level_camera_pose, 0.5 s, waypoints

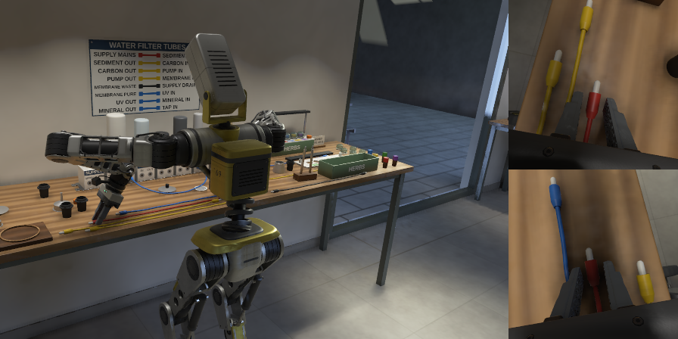R -46 712 1816, 40 86 31, 61 1 -80, 27. L -517 712 1470, -41 87 -30, -59 0 81, 27. Base. Camera 727, 2 31 95, 100 -7 0
R489678704540586531561501420027 L371678618459587470441500581027 B500500500

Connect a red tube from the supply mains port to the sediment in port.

R489678704540587531561500420000 L371678618460587470440500580000
